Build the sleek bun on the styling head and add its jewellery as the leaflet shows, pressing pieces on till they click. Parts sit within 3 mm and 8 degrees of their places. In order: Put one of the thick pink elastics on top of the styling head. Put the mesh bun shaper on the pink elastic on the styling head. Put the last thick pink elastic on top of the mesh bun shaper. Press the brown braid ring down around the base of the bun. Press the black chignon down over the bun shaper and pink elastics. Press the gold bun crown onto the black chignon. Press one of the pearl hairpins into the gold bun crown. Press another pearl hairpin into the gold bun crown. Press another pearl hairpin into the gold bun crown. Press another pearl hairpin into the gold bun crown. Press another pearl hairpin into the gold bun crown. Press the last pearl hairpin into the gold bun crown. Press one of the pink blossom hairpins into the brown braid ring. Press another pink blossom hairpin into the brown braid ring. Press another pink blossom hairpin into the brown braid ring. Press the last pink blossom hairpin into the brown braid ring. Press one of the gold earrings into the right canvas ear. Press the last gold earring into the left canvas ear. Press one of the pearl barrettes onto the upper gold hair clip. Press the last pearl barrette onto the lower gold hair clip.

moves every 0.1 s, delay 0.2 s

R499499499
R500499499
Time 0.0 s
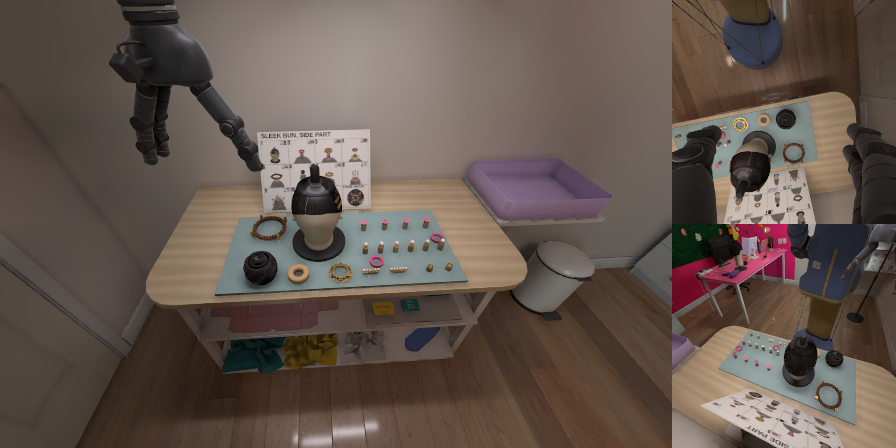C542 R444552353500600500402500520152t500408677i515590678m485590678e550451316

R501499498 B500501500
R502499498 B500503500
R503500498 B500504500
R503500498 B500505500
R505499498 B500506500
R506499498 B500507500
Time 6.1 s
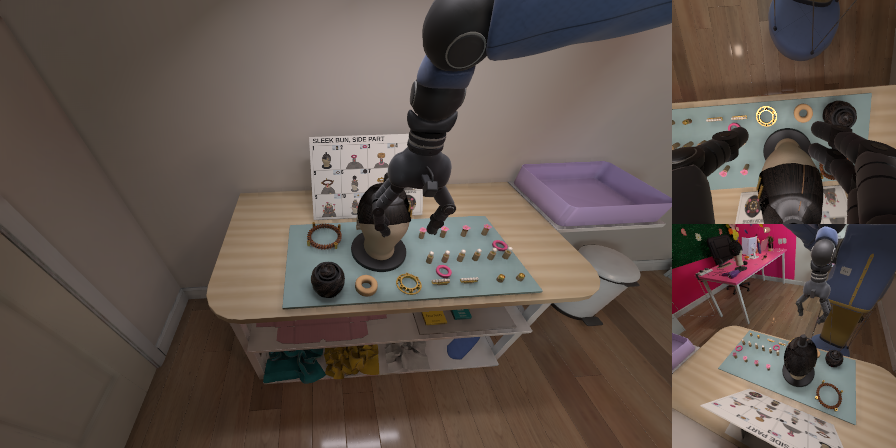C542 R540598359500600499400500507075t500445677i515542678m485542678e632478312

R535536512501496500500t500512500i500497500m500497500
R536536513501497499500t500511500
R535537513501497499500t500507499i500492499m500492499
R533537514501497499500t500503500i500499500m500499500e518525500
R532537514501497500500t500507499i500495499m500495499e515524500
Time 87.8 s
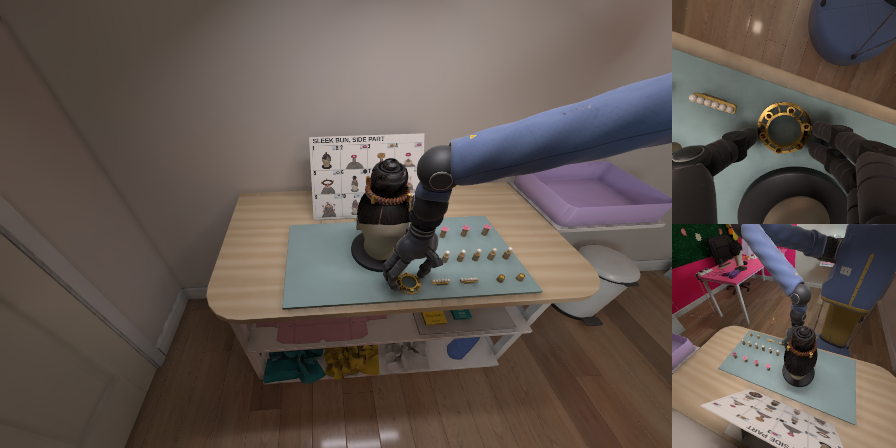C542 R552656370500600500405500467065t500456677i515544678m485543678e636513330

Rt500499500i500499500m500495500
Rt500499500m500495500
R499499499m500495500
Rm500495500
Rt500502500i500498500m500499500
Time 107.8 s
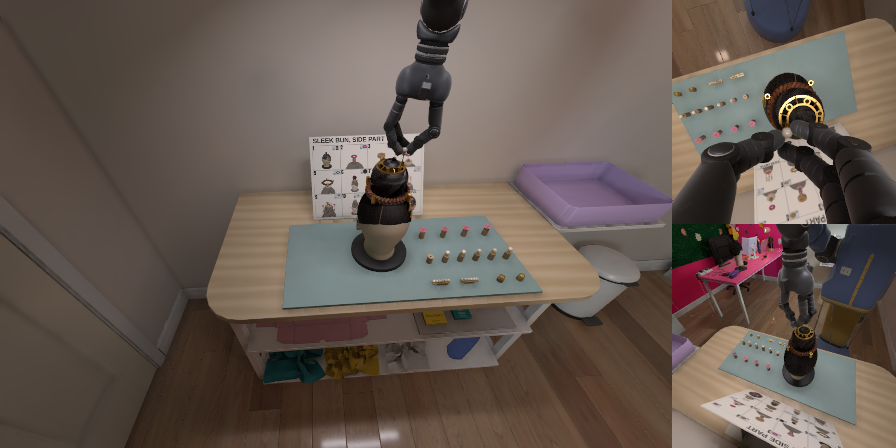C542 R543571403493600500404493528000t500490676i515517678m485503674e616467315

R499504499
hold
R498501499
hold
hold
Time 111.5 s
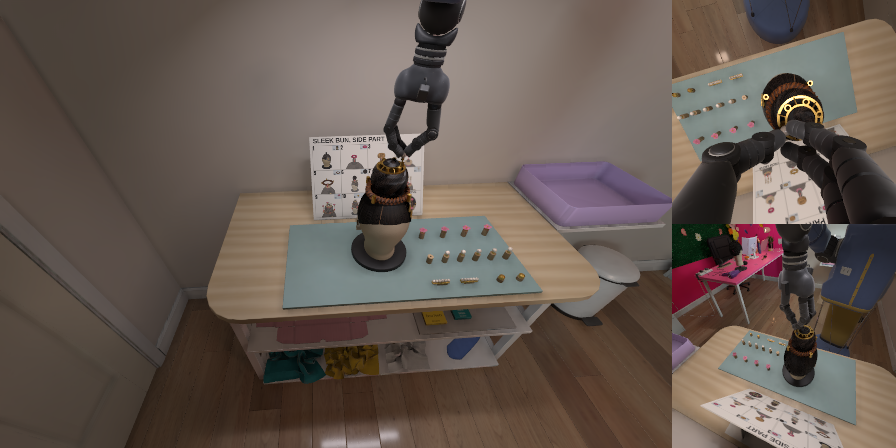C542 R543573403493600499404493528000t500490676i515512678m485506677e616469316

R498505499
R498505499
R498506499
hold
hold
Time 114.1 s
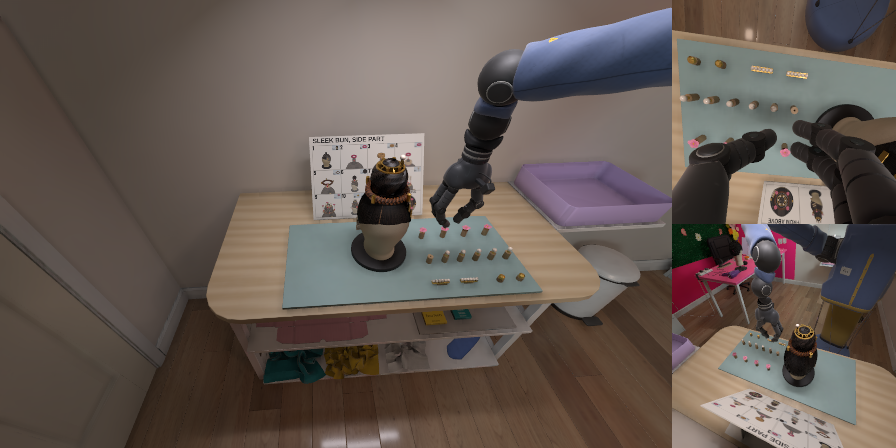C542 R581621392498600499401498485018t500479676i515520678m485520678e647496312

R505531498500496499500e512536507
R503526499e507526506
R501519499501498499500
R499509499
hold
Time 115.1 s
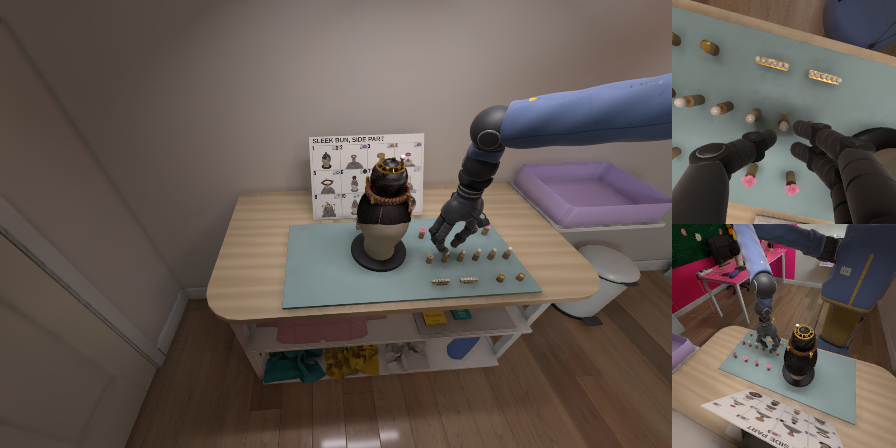C542 R585644391500600500403500476018t500479676i515520678m485520678e651511317

R500509500
R499509499
R499508499
hold
hold
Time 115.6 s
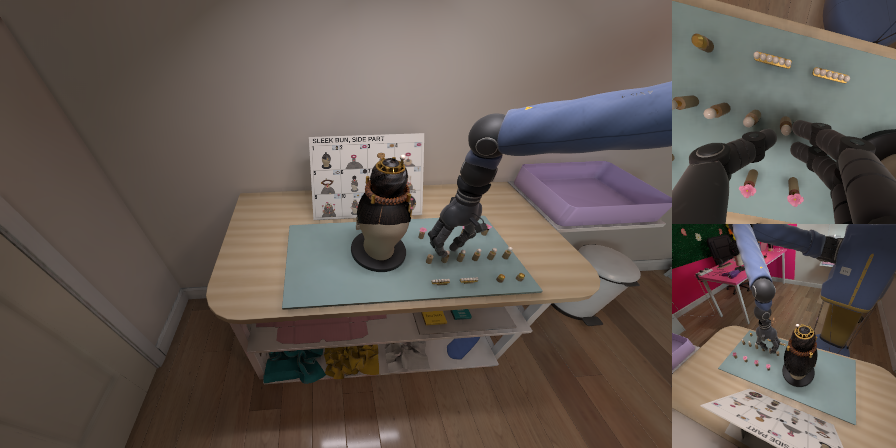C542 R586649391500600500403500477018t500479676i515520678m485520678e651515318

hold
R499499499
Rt500503500i500496500m500496500
Rt500504500i500495500m500495500
Ri500495500m500495500
Rt500504500i500495500m500495500
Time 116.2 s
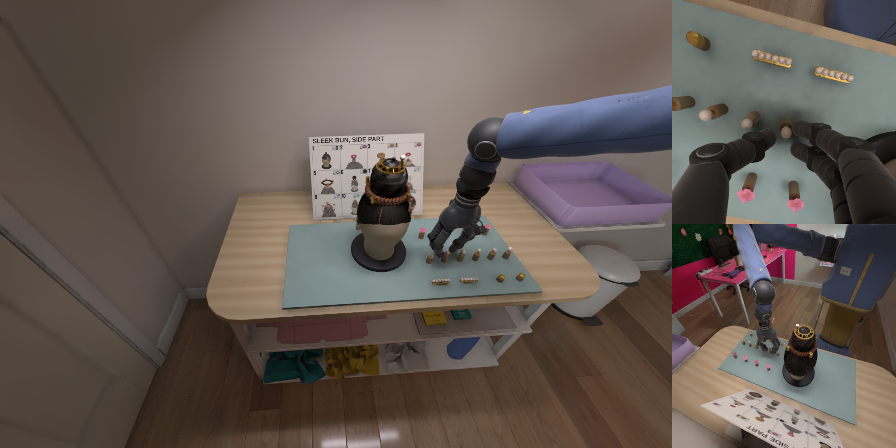C542 R586650391500600500403500477017t500480676i515519678m485519678e651516318

Rt500504501i500499500m500495500
Rt500504501m500495500
Rt500499500m500495500
Rt500503498i500496498m500498499
Rt500509496i500491497m500495497
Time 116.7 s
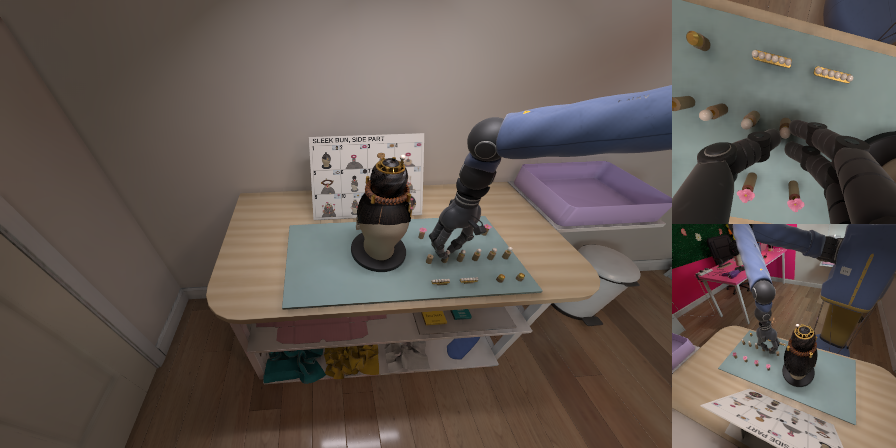C542 R586650391500600500403500477006t500485677i515516679m485511678e651516318

Rt500515494i500488496m500492496
Rt500515494i500486495m500492496
Ri500485494
Ri500483494
Rm500496499
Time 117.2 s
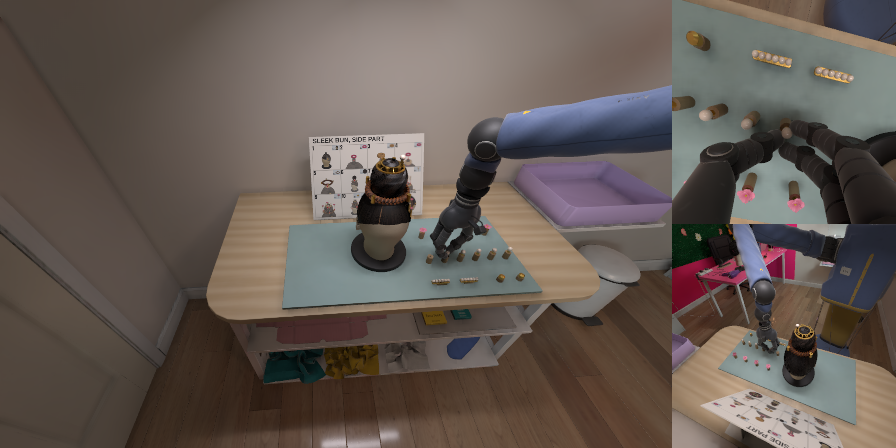C542 R586650391500600500403500477000t500490675i515516679m485503675e651516318

hold
R499496500
R499487500
R498476499
R497463500e499482493
R494454501e496475492
R490448502e493472493
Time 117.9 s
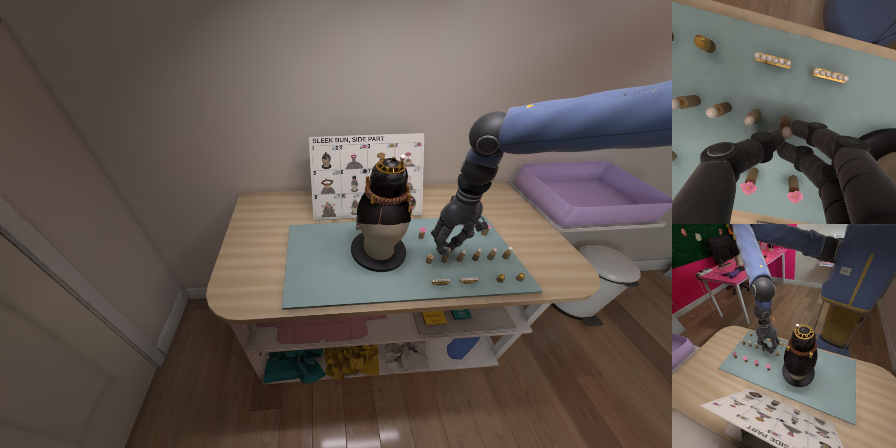C542 R585646391500600500403500477000t500489676i515516679m485502675e651513317

R487445502e491472494
R485444503e489472495
R484444503e487473496
R482444504e485473497
R481445505e484474498
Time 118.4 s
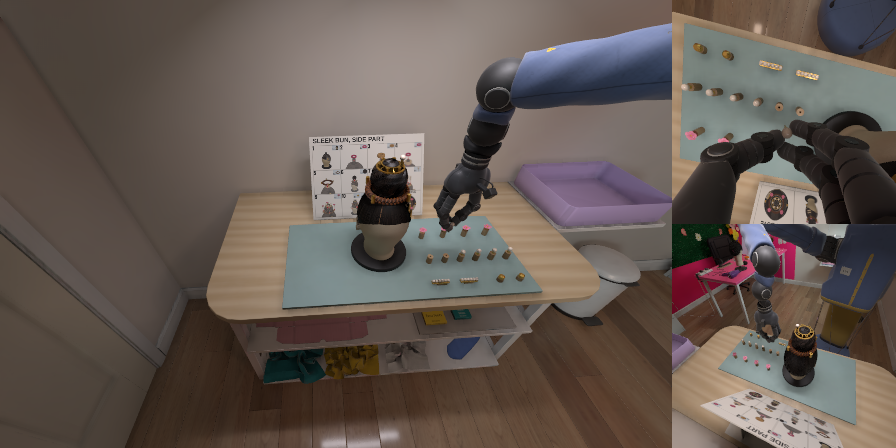C542 R581619393500600500403500477000t500489676i515516679m485502675e648498313

R480446505e477465496
R478446505e471459494
R476446505t500511495i500483492m500497498e470463496
R473448506e471469498
R471450508500499500500e463464497
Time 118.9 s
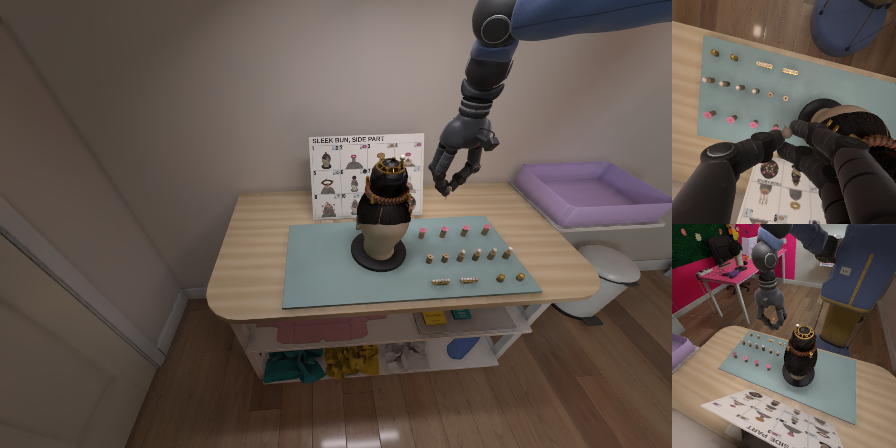C542 R571591395500600500403500477000t500489676i515516679m485502675e637480310

R468453508e460466498
R463457509e461475503
R460465509e464485508
R460476510e466491512
R462487509e466491511
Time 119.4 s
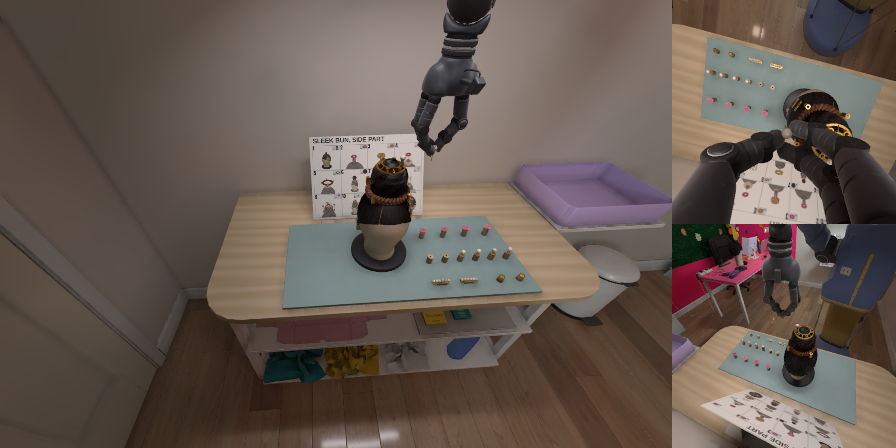C542 R556566400500600500403500476000t500489676i515516678m485502675e619463308

R468501507e470492509
R474510505e479499510
R483515503e493507511
R492517501e501511511
R498510500e504508506
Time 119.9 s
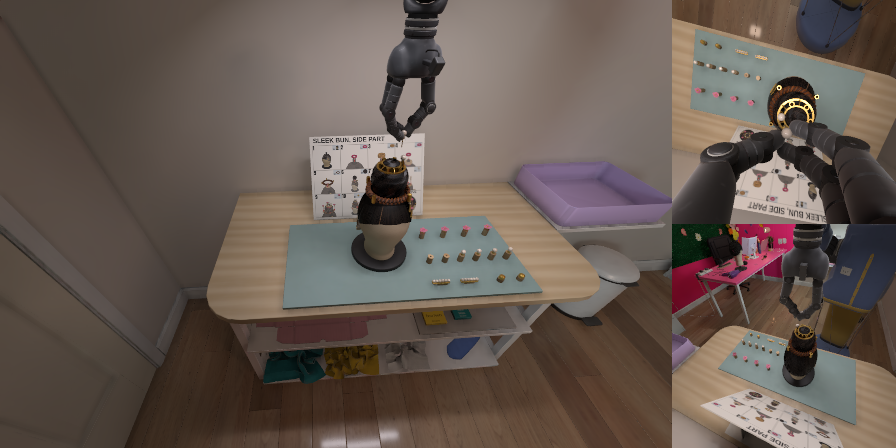C542 R538563405500600500403500476000t500489676i515516678m485502675e602458314

hold
hold
hold
R498499499
hold
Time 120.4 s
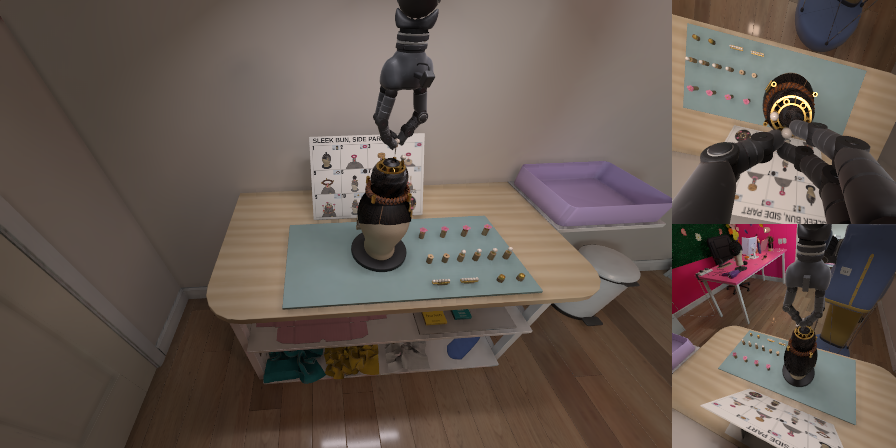C542 R537567405500600500403500476000t500489676i515516678m485502675e602460315

R499500500499500501500
R500500502
R501500504499500501500
R500500505498500501500
R500501504498500501500
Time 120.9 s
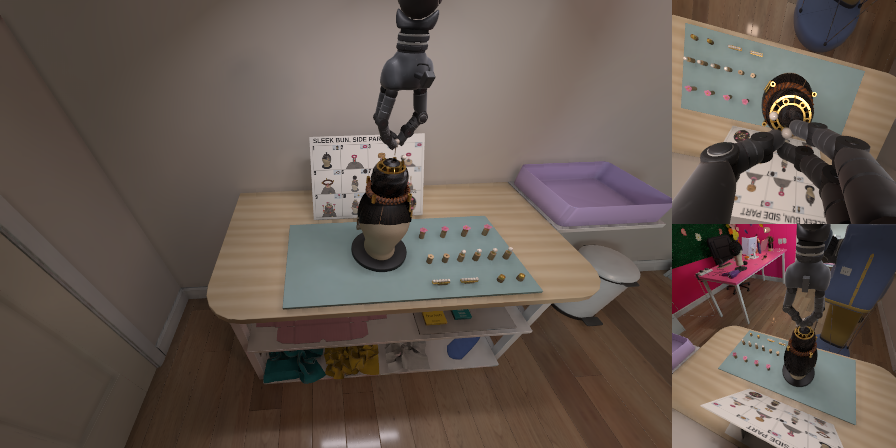C542 R537567405499600499403499476000t500489676i515516678m485502675e603461316

R501501504498500501500
R501501504499500502500
R500502503499500502500
R500503502499500501500t500510496i500482493
R500503502499500500500
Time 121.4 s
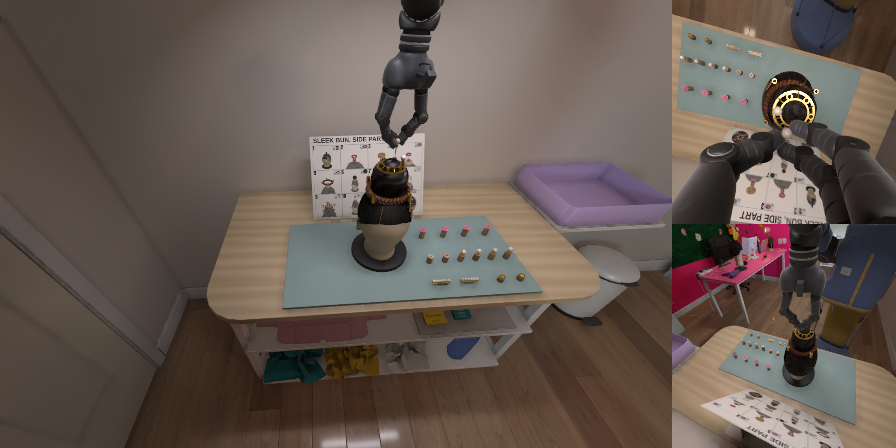C542 R538568408496600496403495476000t500489676i515516678m485502675e603463318

R499504501
R498504500
R499504499
R499504499
R499504499
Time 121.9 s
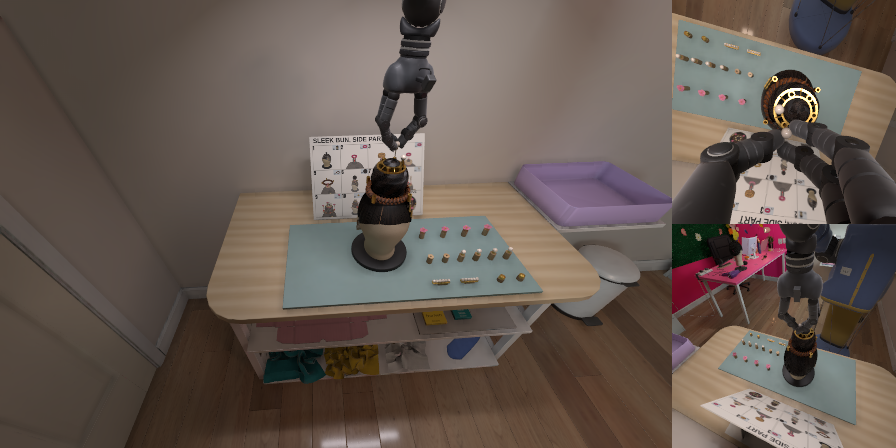C542 R538570409495600494403494476000t500489676i515516679m485502675e602464319

R498504499
R498504499
R499505499
R499505499
R499502499
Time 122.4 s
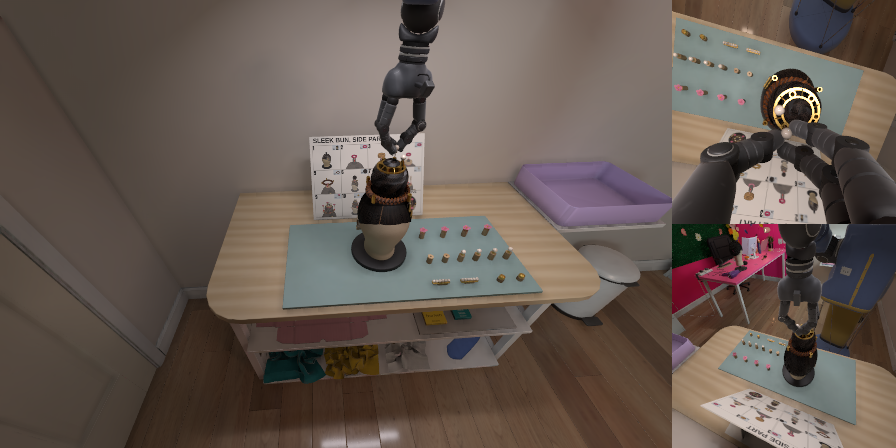C542 R538573409495600495403494476000t500489676i515515679m485502675e603466320

hold
hold
hold
Rt500508497i500486494m500498499
Rt500503499i500495498m500499500
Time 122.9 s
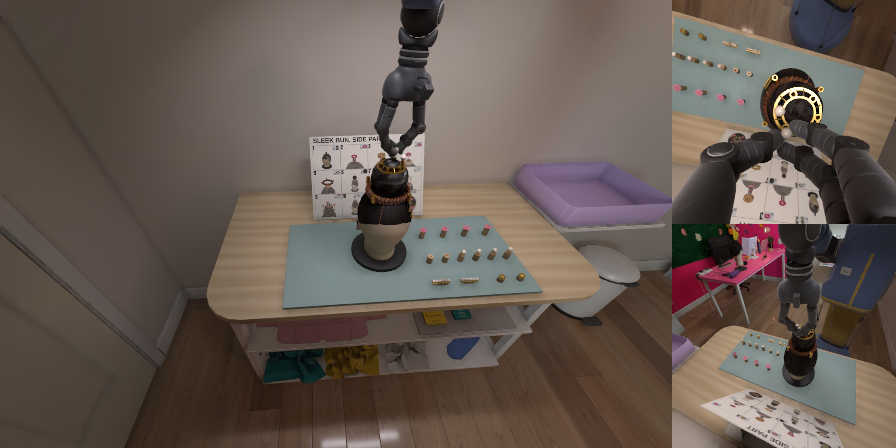C542 R538574409495600495403494476000t500489676i515515679m485502675e604467321

Rt500499500i500501500m500501500
Rt500498500i500502500m500502500
Rt500497500i500503500m500504500
Rt500496500i500503500m500505500
Rt500495500i500503499m500510502
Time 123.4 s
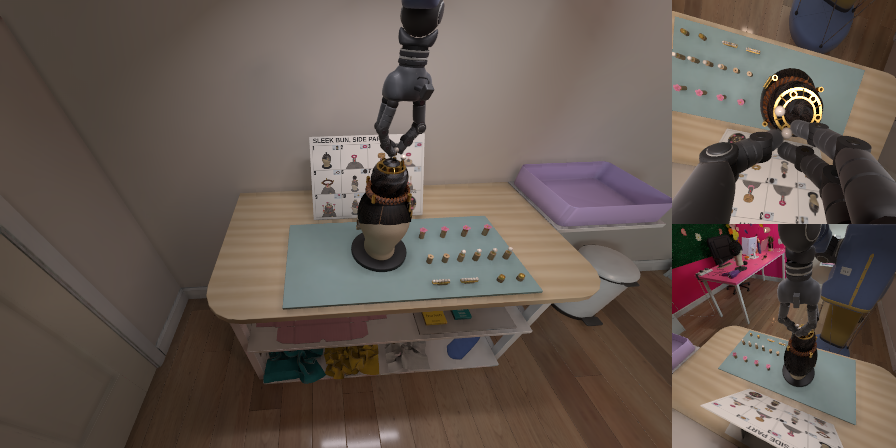C542 R538574409495600495403494476001t500487676i515518679m485503675e604467321

Rt500496500i500500499m500510502
Ri500498499m500508502
Rm500505502
Ri500498500
R499496499m500502501
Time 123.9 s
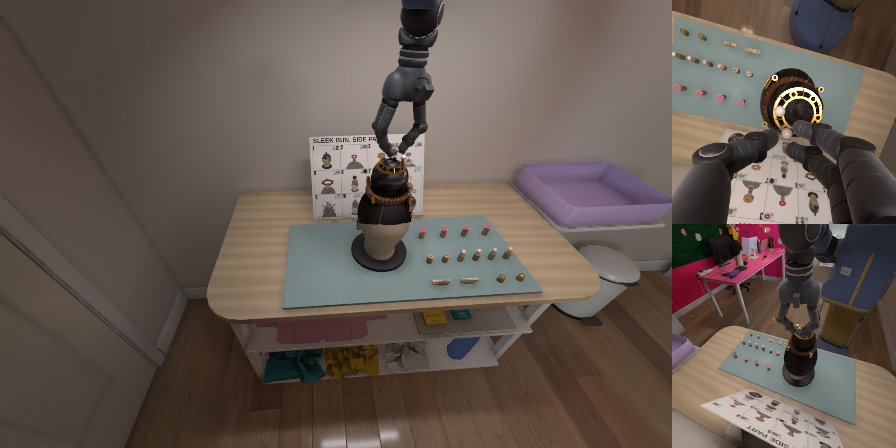C542 R538574409495600495403494476013t500482676i515520678m485514677e604467321

R499494499
R498492499t500499500
R498491499
hold
hold
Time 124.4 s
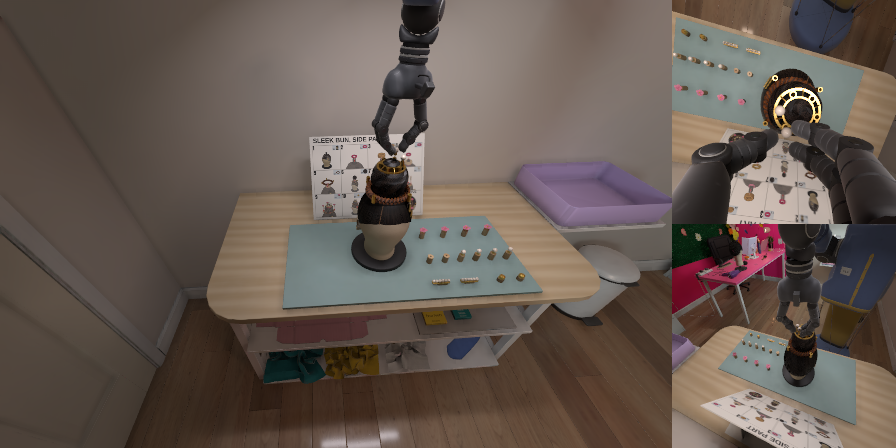C542 R538573409495600495403494476014t500481676i515518678m485517678e603466320

hold
Rt500503500i500496500m500496500
R498498499t500504500i500495500m500495500
R497498499t500504500i500495500m500495500
Rt500504500i500495500m500495500e497499501
Rt500504500i500495500m500495500
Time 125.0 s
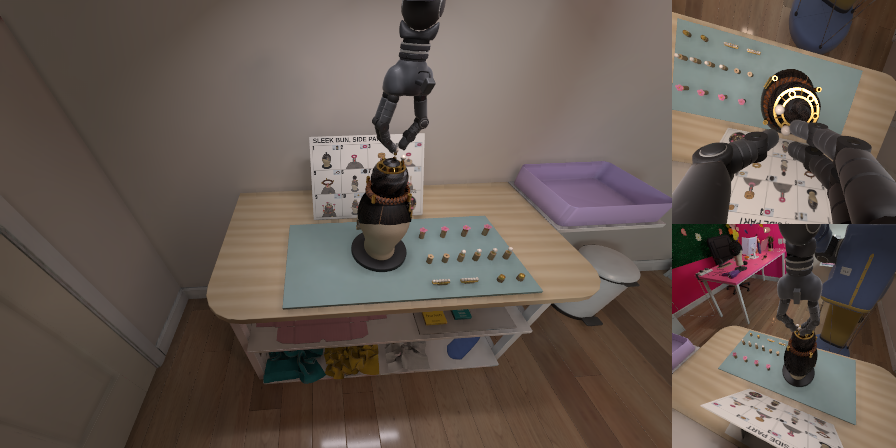C542 R538571409495600495403494476008t500484676i515514678m485514678e603465320

R499500499t500504500i500499500m500495500
R499501499t500504500i500501500m500496500
R499503498t500504498i500495498m500497498
R499504498
R499505498i500492498m500497499
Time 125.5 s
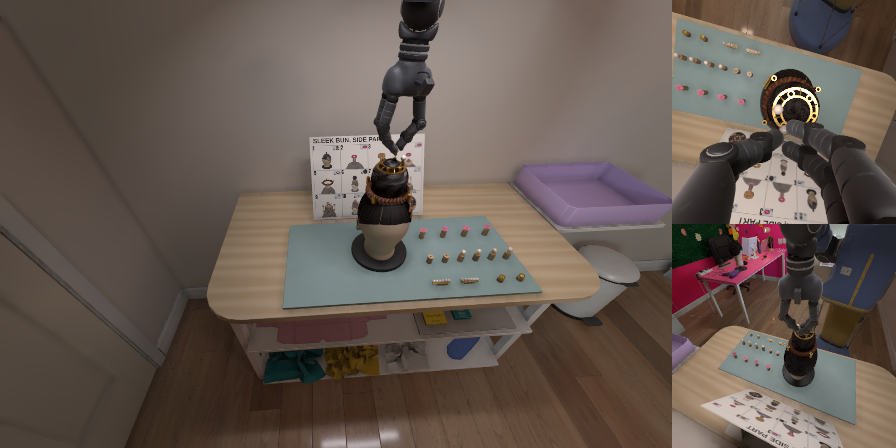C542 R538572409495600495403494476000t500488676i515512678m485508678e602465320

R499506499
R499506499m500499500
R499506499
R499505499
R499505498
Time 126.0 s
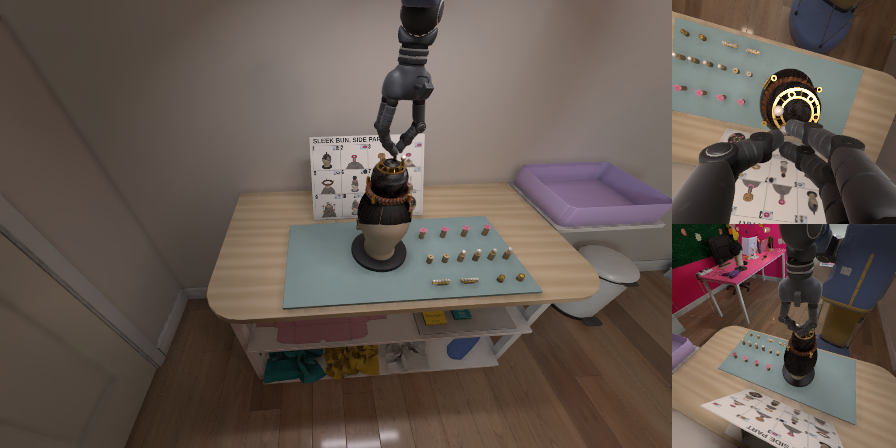C542 R538574409495600495403494476000t500489675i515511678m485504677e603466321

R499506498
hold
R499505499
hold
R499503499t500503500i500496499
R500495498t500501500i500498500
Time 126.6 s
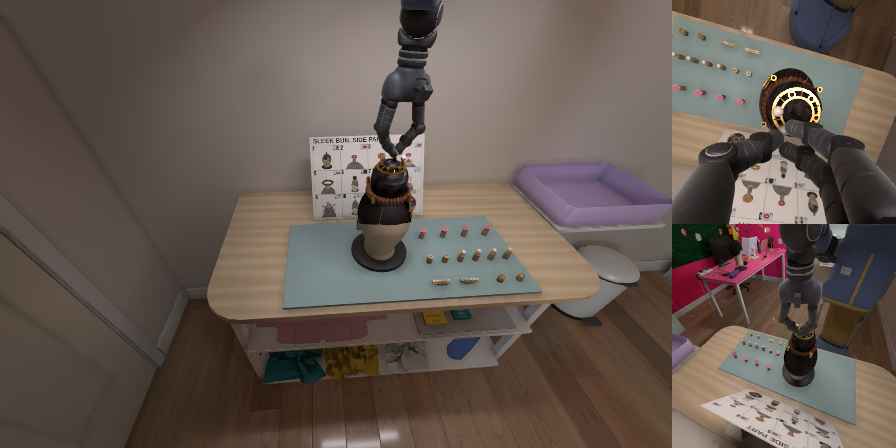C541 R538575409495600495403494476000t500488675i515510678m485505677e603466321

R502485498t500499500i500501500m500501500
R509479496500499500500t500497499i500502499m500502500
R516479494501497500500t500495500i500505500m500507500
R524488491501497500500t500492501i500509500m500513501e513492486
R531499489500497499500m500512501
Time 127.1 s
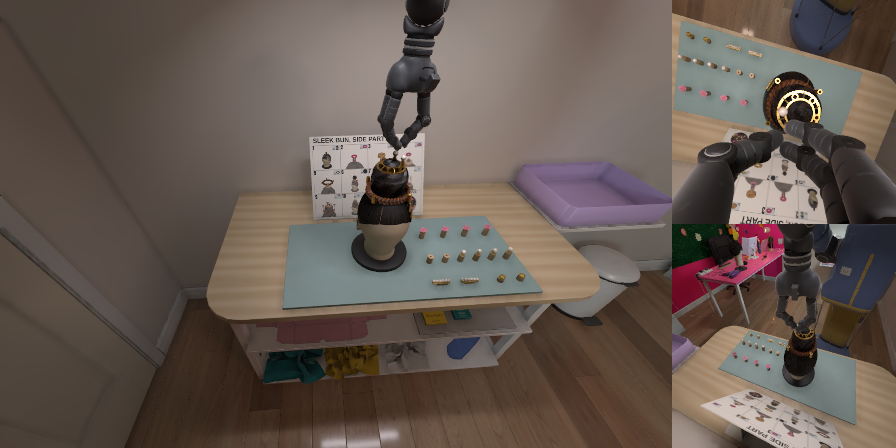C542 R541569408495600495403494475000t500487675i515512678m485506677e604464318

R536511488500495499500
R537523488501494499500t500498501m500504501
R535534487501494500500
R531541487501494500500t500499500
R528544488501493499500e535530503
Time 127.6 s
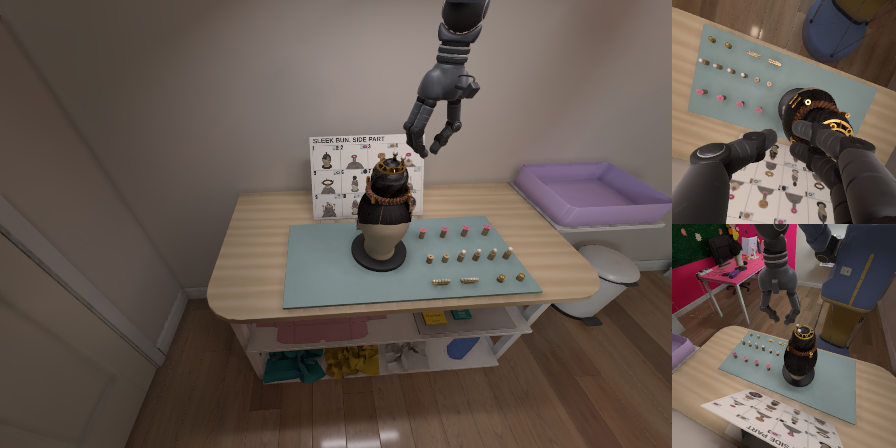C542 R559574403496600496406495467017t500480677i515520678m485519678e615463311

R527546489502492499500e533532504
R527547490502492499500e531531503
R527546489501492499500e534538503
R529545489501493499500e533538502
R531545491501493499500e530534499
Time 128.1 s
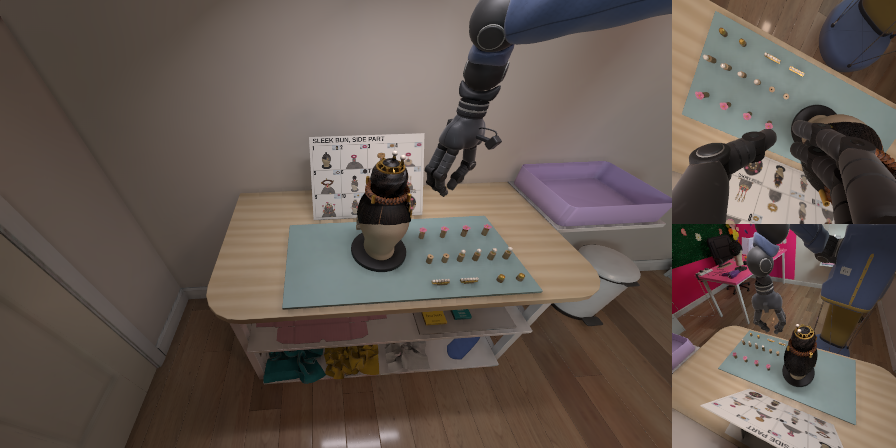C542 R574598398498600497411497454018t500479676i515520678m485519678e633477311

R531544492502493499500e531539498
R529544492502493499500e529540498
R527544492501494499500
R521542494501495499500e519534501
R514538496501496499500e519539503
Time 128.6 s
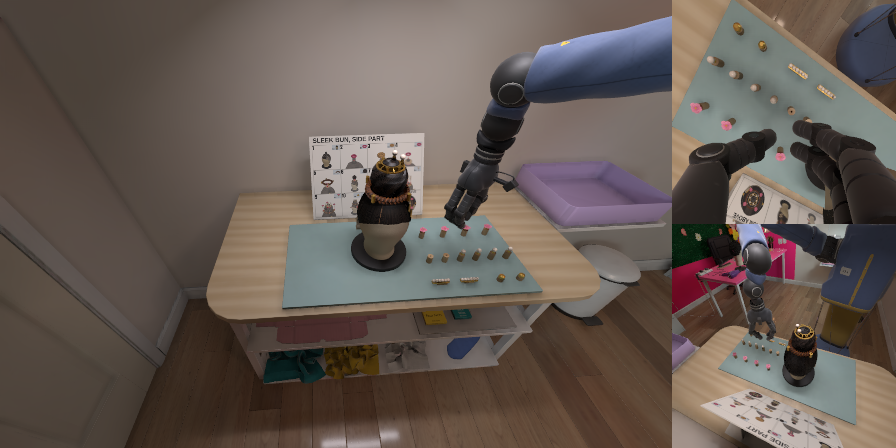C542 R590623393499600499418498443018t500479676i515520678m485519678e649496310

R509535497501497499500
R505528498501498499500
R501521499501498500500
R499510499
R499502499
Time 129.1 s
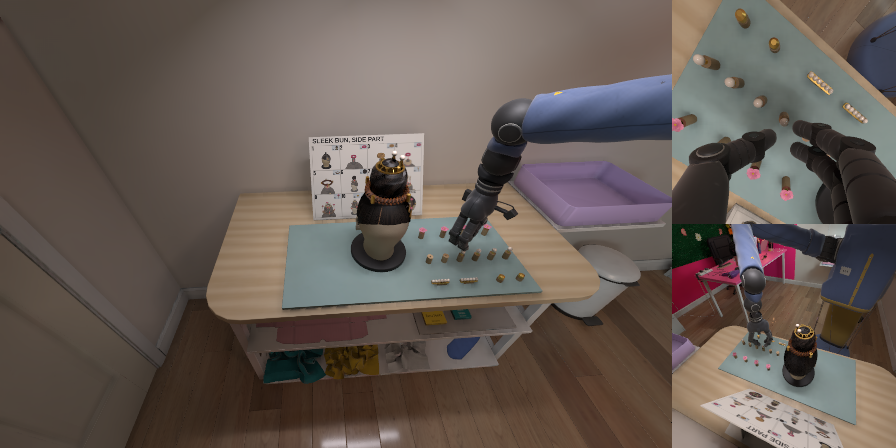C542 R596642392500600499422500438018t500479676i515520678m485519678e656511311

hold
hold
R500503500
R501507500500500499500
R501509500
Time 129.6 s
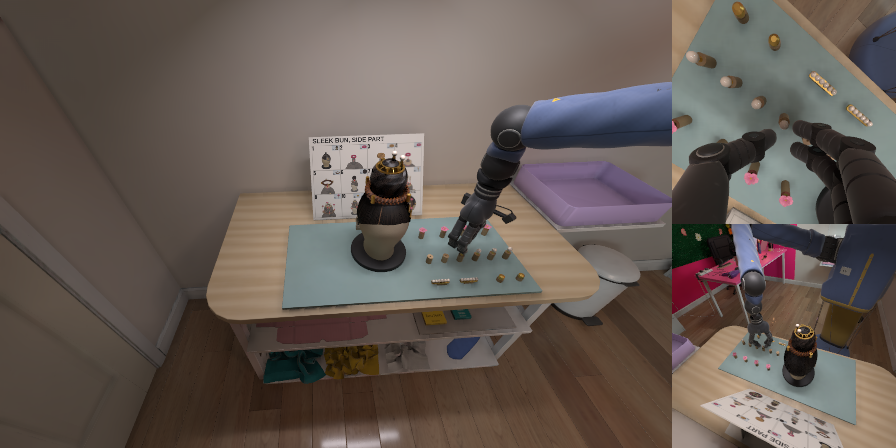C542 R596644392500600500422500437018t500479676i515520678m485519678e657513312

R499509499
R499509499
R499507499
R499504500
R499501499
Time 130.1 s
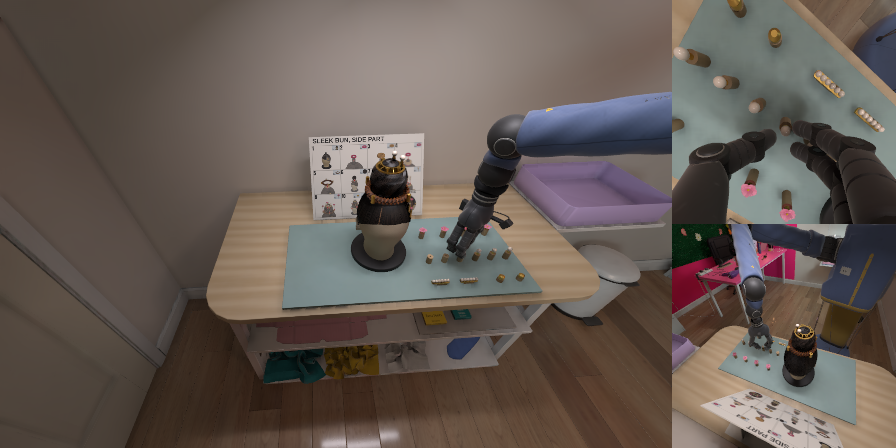C542 R597649392500600500422500437018t500479676i515520678m485519678e656516313

hold
hold
Rt500504500i500496500m500496500
Ri500495500m500495500
Rt500504500m500495500
Rt500504500i500495500m500495500
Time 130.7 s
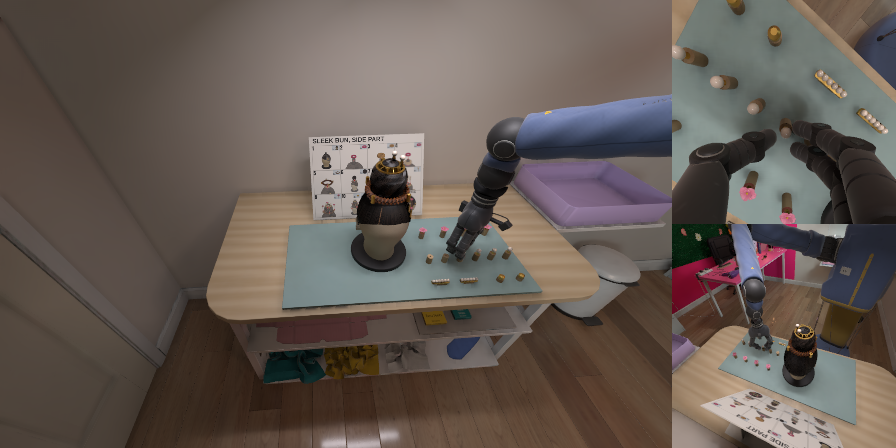C542 R597650392500600500422500437017t500480676i515519678m485519678e656517313

Rt500504500i500495500m500495500
Rt500504500i500499500m500495500
Rt500499500i500501500m500494500
Rt500503499i500496499m500498499
Rt500509496i500490496m500495497
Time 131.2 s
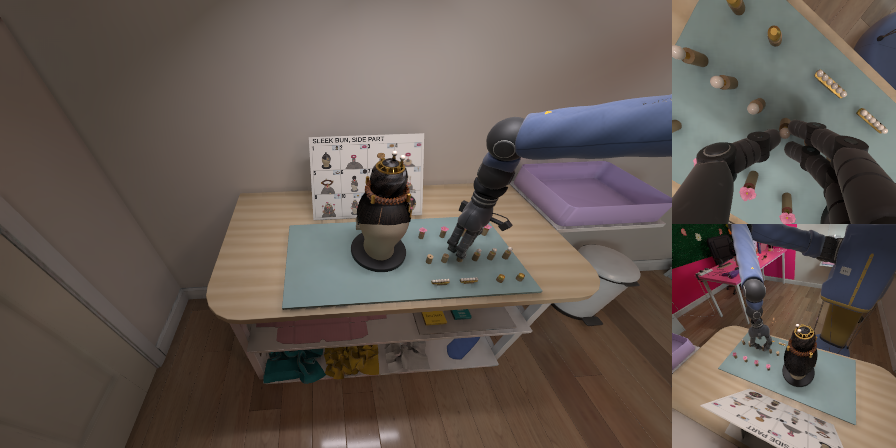C542 R597650392500600500422500437005t500485677i515515679m485511678e656517313

Rt500515493i500486494m500492495
Ri500486494m500492496
Ri500485494
hold
Rt500511495
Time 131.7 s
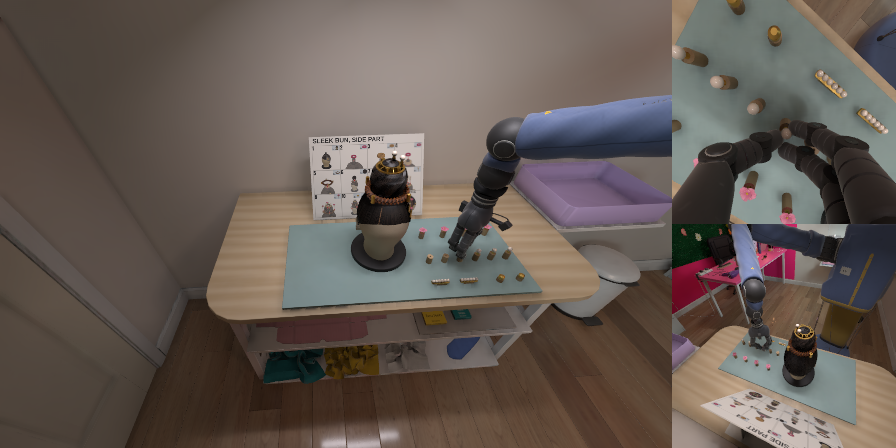C542 R597650392500600500422500437000t500488675i515515678m485502674e656517313

hold
R499496500
R499487500e499494498
R499477499e499487495
R497465499
R495456500500499500500
R490450501500498500500
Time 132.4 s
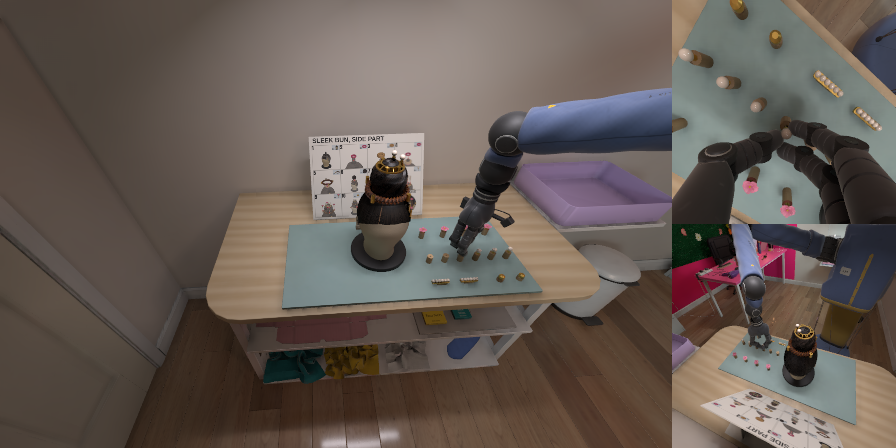C542 R597646392500600500422500437000t500488675i515515678m485502674e656513312

R484448502500498500500e489473497
R478448503499498500500
R474449504499498500500
R472451504499497500500
R471452505500497500500e478474505
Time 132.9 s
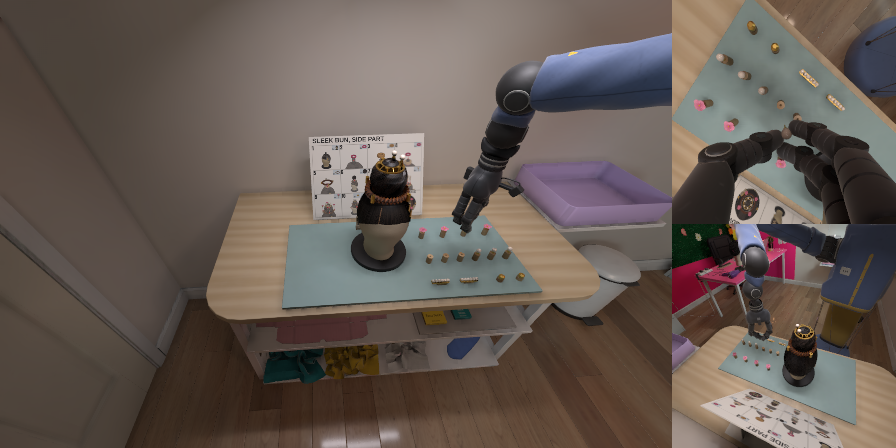C542 R591621393500600501424500435000t500488675i515515678m485502674e653500309

R471452505500497500500
R470452504500497500500e472467502
R470453504499497500500t500511496i500484493e467462500
R470452505e467465501
R469453505500498500500
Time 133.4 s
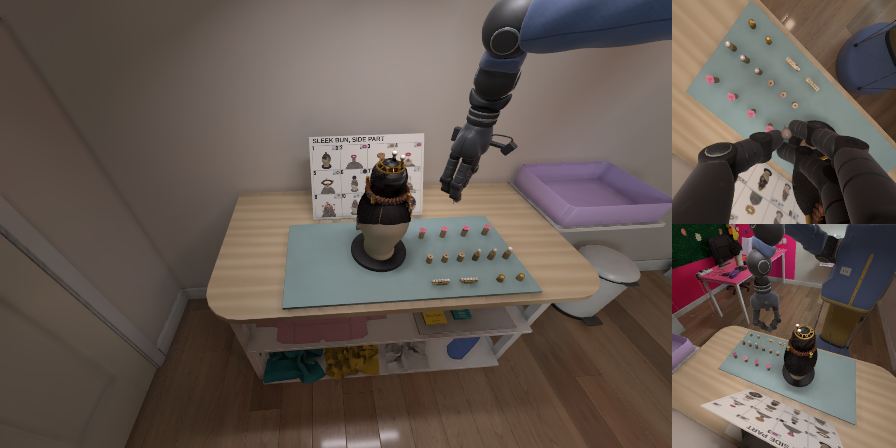C542 R577596396500600500427500431000t500488675i515515678m485502674e641485310

R468455506500497500500e467471500
R465457506500497500500e460466498
R462458506500497500500e460471501
R459463506500497500500e464481506
R458471507500498500500e465488510
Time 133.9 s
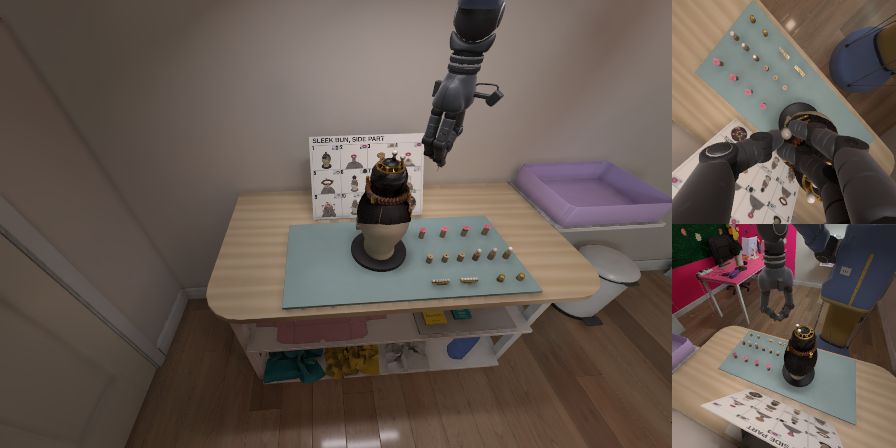C542 R560572399500600500430500428000t500488676i515515678m485502674e623466308

R458481508500498500500
R461491507
R468503505500499500500
R475510504
R485515501
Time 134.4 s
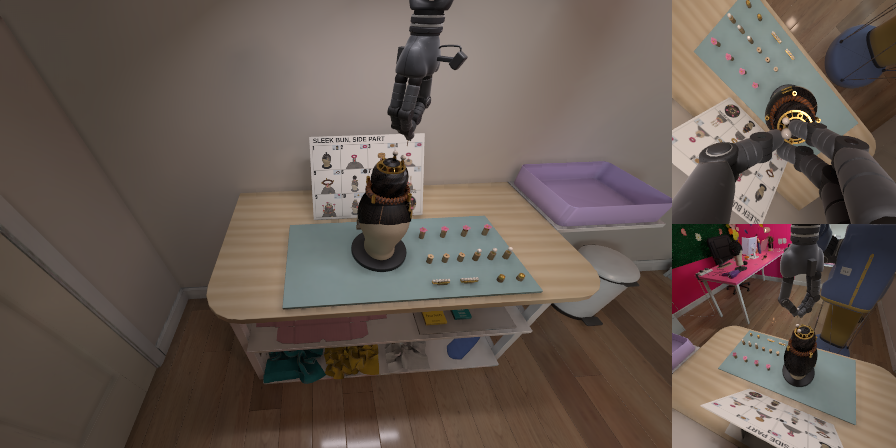C542 R540560403500600500433500425000t500488676i515515678m485502674e605459313

R492516500
R497510499
hold
hold
hold
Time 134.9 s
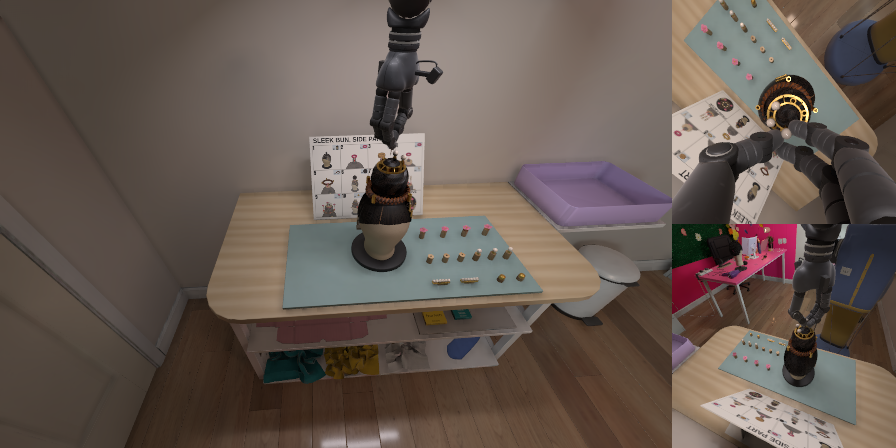C542 R533567404500600500434500425000t500488676i515515678m485502674e602463318

R499499500500499500500
R498500501
R496500503499500501500
R495500503
R496500503499500501500
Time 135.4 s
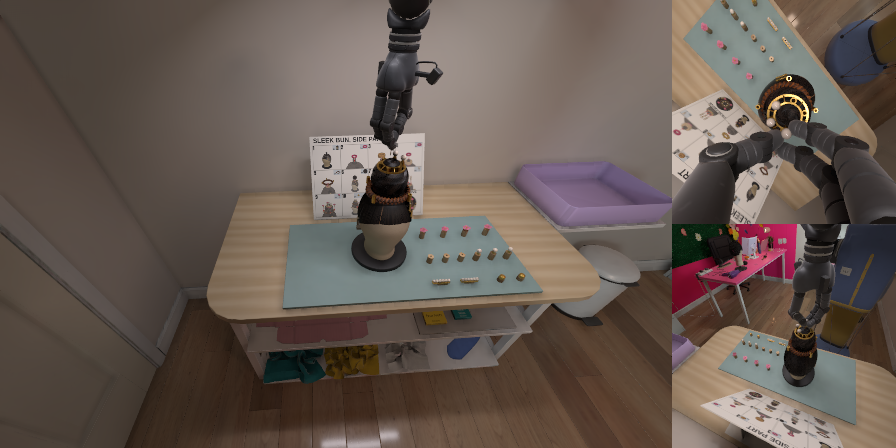C542 R533567405500600500434500425000t500488676i515515678m485502674e602463318

R496500503499500500500t500510496i500483493
R496501504499500500500e491502506
R496502504498500501500e492502506
R496502502e495504506
R497502502
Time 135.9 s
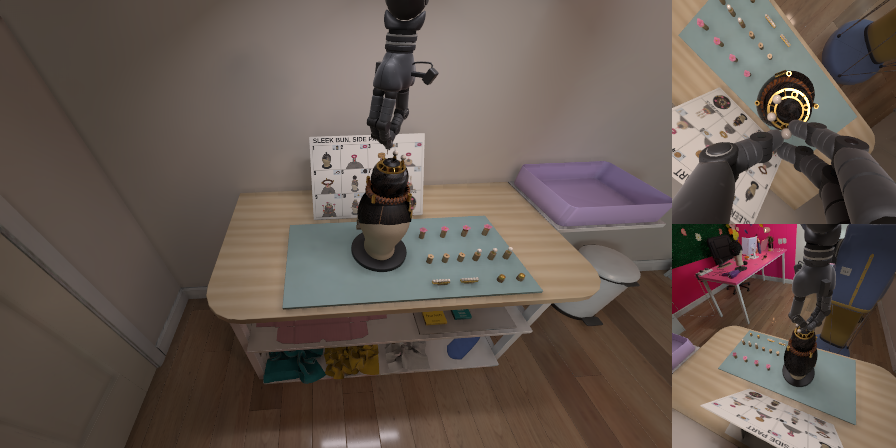C542 R531568407499600498434497425000t500488676i515515678m485502674e600464320

R498503501
R498504500
R498504500
R498504500
R498504499
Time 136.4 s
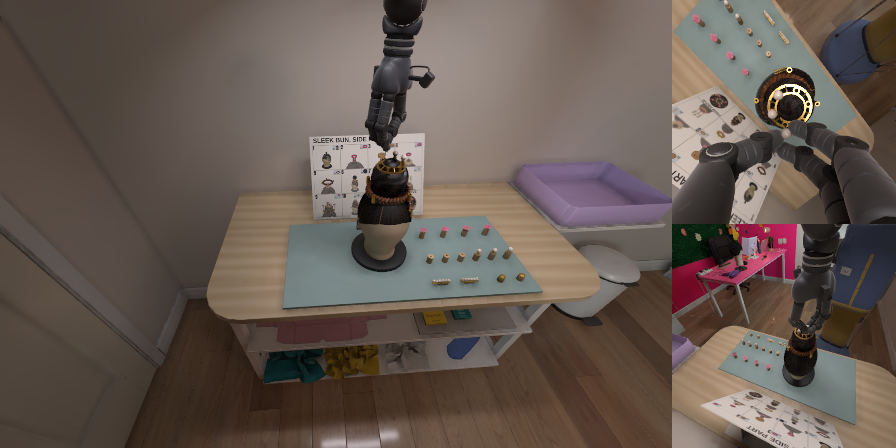C542 R530570408498600496434495425000t500488676i515515678m485502674e599465322

R499504499
R499504499
R499505499
R498504499
R498503499
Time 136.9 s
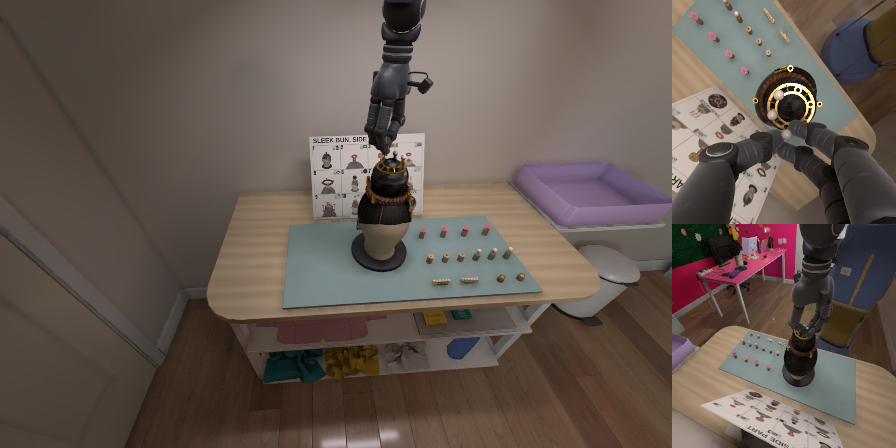C542 R530573408498600496434496425000t500488676i515514678m485502674e600467323

hold
R499499499
hold
Rt500508497i500487495
Rt500503499i500495499m500499500
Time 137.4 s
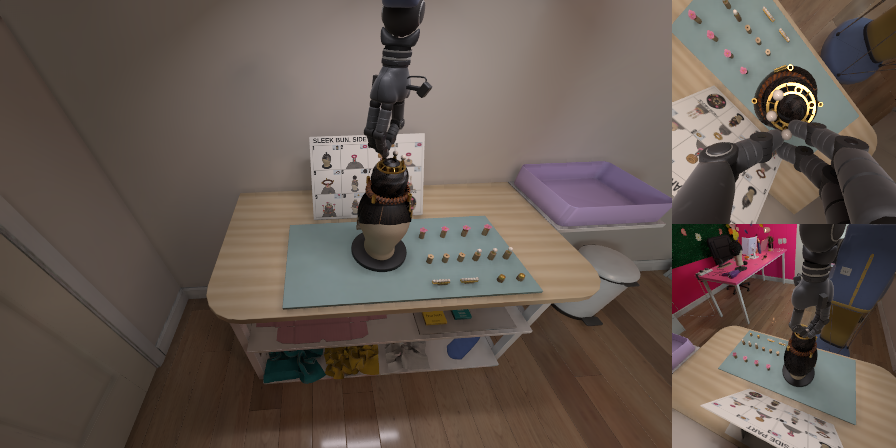C542 R530574408498600496434495425000t500488676i515514678m485502674e600468323

Rt500499500i500501500m500501500
Rt500498500i500502500m500502500
Rt500497500i500503500m500504500
Rt500496499i500503499m500505500
Ri500503499
